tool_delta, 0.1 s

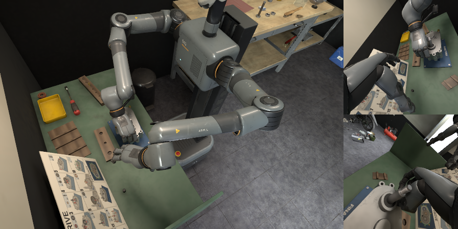R -104 864 455, 5 100 -7, 51 -8 -85, 0, tips 16 36 107, 25 54 109, 6 44 70, -13 41 62. L -59 738 292, 0 100 1, 91 0 -40, 96, tips 17 22 117, 30 -115 118, 6 -116 119, -19 -116 116. Base. Camera 1807, 8 82 57, 99 -10 0

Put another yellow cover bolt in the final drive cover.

R500500500500500500504t501493500i500508500m500500502r500499502 L500500500t500500500i501499500m500501500r500501500 B500500500
